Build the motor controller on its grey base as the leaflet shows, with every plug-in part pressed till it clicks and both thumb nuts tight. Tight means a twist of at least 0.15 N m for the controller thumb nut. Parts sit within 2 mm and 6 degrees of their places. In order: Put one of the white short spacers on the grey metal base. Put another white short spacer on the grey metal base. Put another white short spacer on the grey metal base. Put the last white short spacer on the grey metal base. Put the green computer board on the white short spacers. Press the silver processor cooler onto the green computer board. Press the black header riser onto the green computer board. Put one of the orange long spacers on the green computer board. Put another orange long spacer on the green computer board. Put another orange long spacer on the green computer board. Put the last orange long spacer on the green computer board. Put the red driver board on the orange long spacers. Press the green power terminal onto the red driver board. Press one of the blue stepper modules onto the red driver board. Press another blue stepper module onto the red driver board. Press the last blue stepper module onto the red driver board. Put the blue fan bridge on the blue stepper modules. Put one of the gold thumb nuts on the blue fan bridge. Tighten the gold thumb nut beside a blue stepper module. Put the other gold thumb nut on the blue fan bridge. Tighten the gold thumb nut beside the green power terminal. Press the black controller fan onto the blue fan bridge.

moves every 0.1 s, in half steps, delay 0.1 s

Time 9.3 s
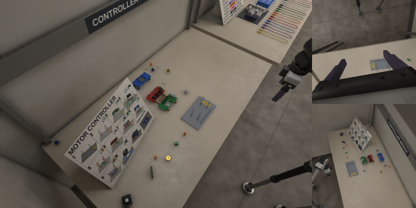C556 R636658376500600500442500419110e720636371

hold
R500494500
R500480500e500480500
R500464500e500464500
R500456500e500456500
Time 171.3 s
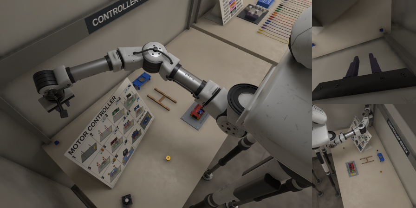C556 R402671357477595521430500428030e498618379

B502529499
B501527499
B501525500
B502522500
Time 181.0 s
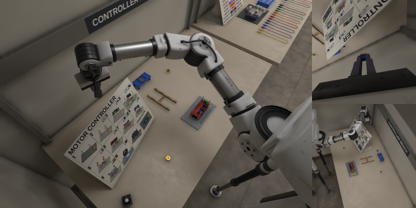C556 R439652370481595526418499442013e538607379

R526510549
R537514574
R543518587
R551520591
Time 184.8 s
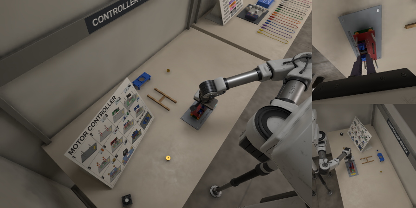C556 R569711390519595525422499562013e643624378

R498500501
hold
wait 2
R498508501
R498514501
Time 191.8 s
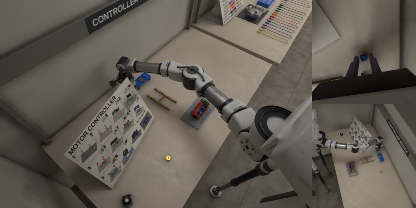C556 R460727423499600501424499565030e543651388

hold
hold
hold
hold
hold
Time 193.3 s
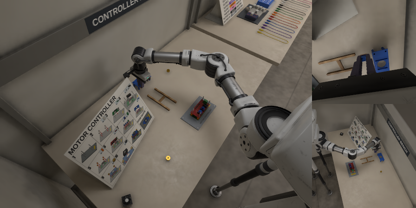C556 R483711424499600502424498564013e568642398

R608482494
R607482490496500498500
R607482487
R608482481
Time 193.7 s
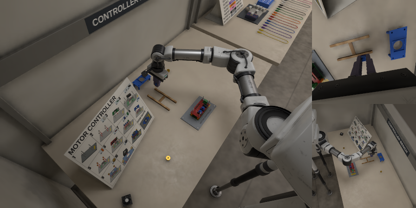C556 R506706423499600501424499564013e592638399

R607482474
R604482471500498500500
R602482465
R601482461
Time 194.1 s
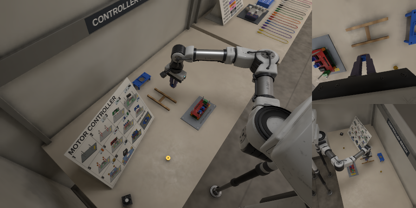C556 R527703419499600502423498564013e615634395

R599482455
R597482451e591488443
R595482448e590492436
R594482446e585492430
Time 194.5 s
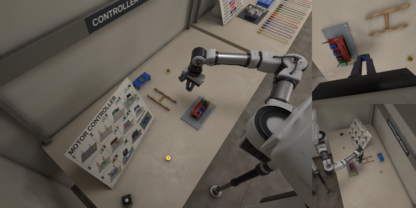C556 R551699409499600502423498564013e636631384

R594488443
R588498446497498500500
R564534461
R537570479
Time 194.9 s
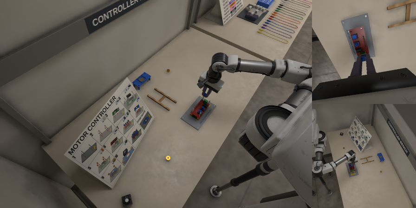C556 R570697398499600501422498563013e655629367

R515574490
R505556496
R500530500
hold
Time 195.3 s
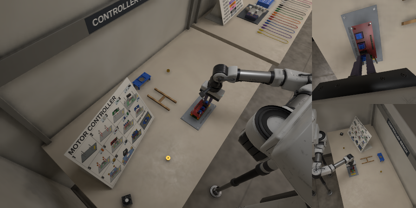C556 R574711396499600500422499563013e658636364

hold
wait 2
R502508499
R502516499
R501516502
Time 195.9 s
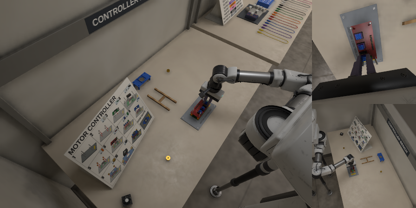C556 R574712396499600500422499563013e658637364

R501512502
R500514500
R500518500
R500522500
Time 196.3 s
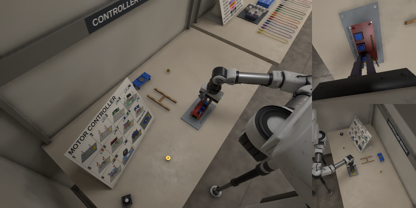C556 R574715396499600501422499563013e658638364

R500526500
hold
hold
R500506500499500498500
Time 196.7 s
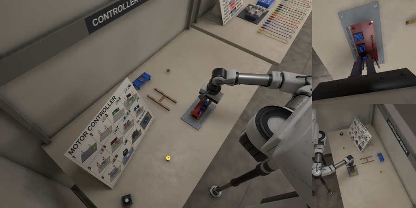C556 R574716396499600501422499563013e658638364

R500496500
R500494500
R500494500
hold
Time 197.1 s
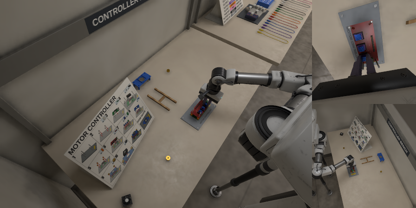C556 R574715396500600500422500563013e658638365

hold
hold
R500504500
R500506500500500500510
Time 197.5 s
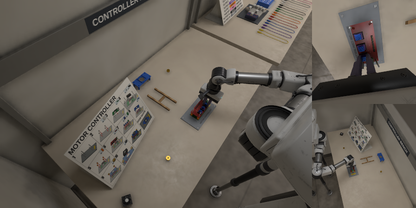C556 R574715396500600500422500563013e658637365

R500504500500500500508
hold
hold
hold
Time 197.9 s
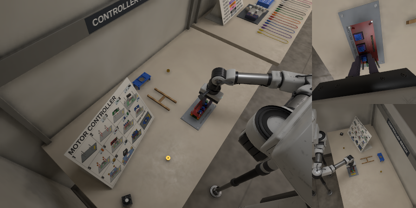C556 R574716396500600500422500563021e658638365

hold
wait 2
R500476500
R498446501500500500540e502476496
R490424506500500500540e498468501
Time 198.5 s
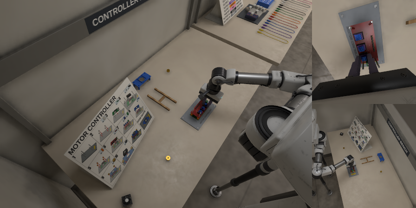C556 R574715396500600500422500563021e658637364

R475418514500500500540e482464518
R449446530500500500540
R423480545500500500528
R409500551
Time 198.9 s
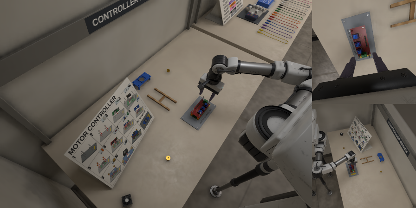C556 R568699399500600501422499563058e654630369

R407506551
R408508550
R409510551
R408510552
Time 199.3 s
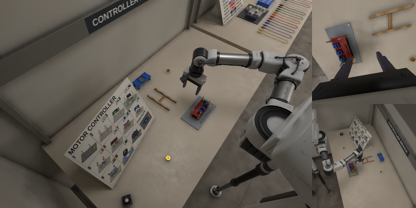C556 R548699410500600500422500563072e635631385

R408510552
R408508552
R408508552
R408510552
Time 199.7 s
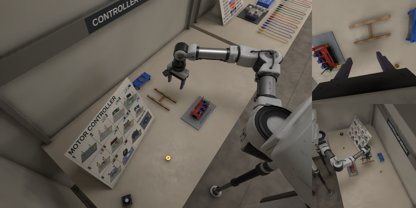C556 R527701421500600500422500563072e615633395

R409510554
R409510554
R408510552
R409510551
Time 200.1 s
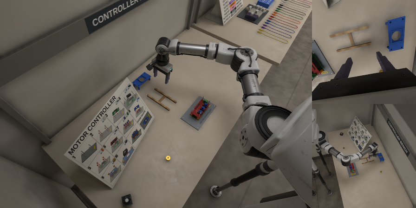C556 R507702432500600500422500563072e592636399

R411514553
R412526551
R421538546
R448546531
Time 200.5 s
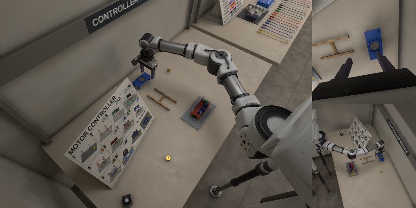C556 R487706442500600500422500563072e566640397

R475544516
R492528509
hold
hold
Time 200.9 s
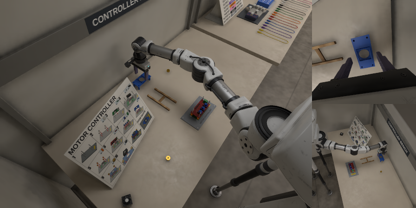C556 R479714446500600500422499563072e553645393

hold
hold
R501522502
R503544503
R501546502
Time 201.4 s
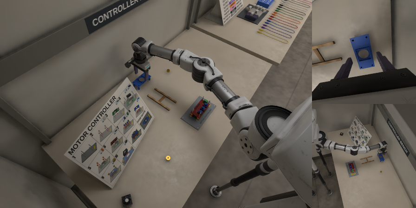C556 R479715446499600501422499563072e553646393

R498534501
R500518500
hold
hold
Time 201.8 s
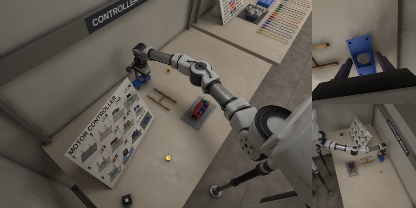C556 R479723447500600501422499563072e551650392

R500500500500498500460
R500500500500498500460
R500500500500500500460
hold
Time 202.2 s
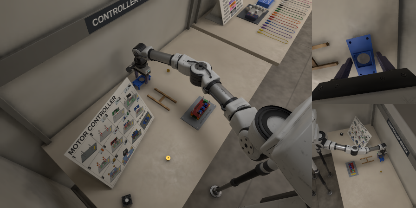C556 R480723447500600501422499562072e551650392

hold
R500500500500500500460
R500500500500500500490
R500500500500500500490
R500500500500500500490
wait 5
R502474499
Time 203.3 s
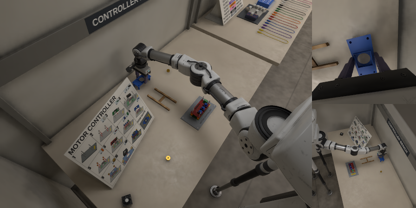C556 R480723447500600501422499563057e551650392

R508448494
R533434480
R560438462
R578452449
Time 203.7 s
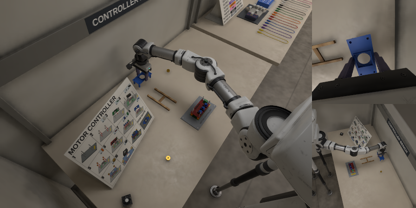C556 R482714445500600501422499562057e559644395

R585468443e622478517
R588476440e614488507
R590478442
R590478442
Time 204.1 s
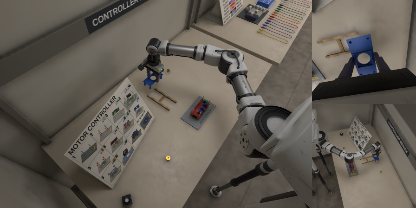C556 R498707435499600502422498562057e586639400

R590480442
R588480440497500497500
R588480440
R588478440
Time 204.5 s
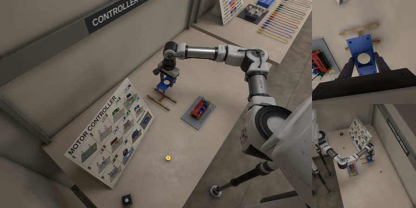C556 R518702423499600502422499562057e608634397

R588478443
R588478443
R587480442
R588480440
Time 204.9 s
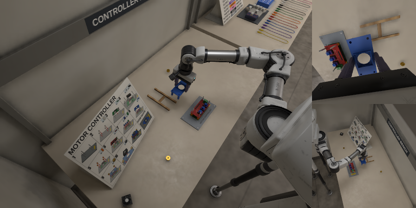C556 R537697411500600501422499562057e628630389

R588480443
R587492444
R579508448
R552526466e548520454
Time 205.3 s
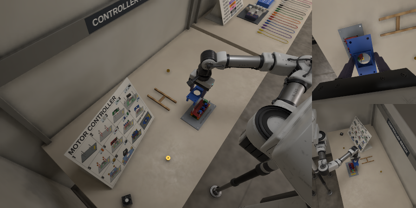C556 R556693398500600501422500563057e647627375

R524538485e517526483
R506528495
R502510499
hold
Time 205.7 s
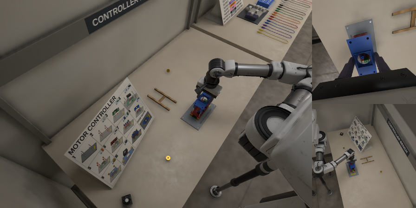C556 R566699392501600500422500563057e654630369

hold
hold
R500508500499500498500
R501514502
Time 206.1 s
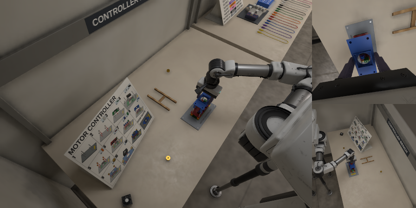C556 R566700392501600501422500563057e654630369

R501514502
R500510500
R500510500
R500516500
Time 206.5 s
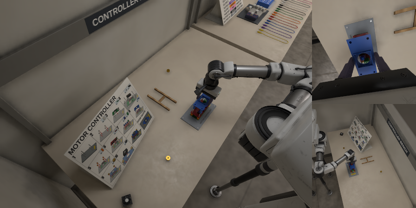C556 R567702392501600500422501563057e653632369

R500528500
R500538500
R500536500
R500528500
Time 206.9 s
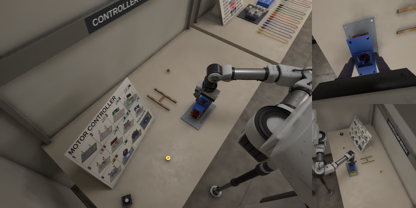C556 R567708392502600500422501562057e653634370

R500518500
R500512500
hold
hold
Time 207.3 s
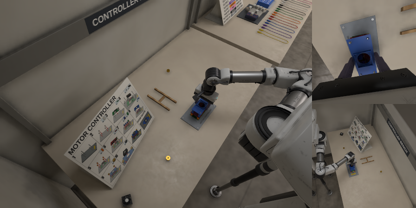C556 R567713392501600500422501563057e653637370

R498502501500500500510
R500502500500500500508
hold
hold
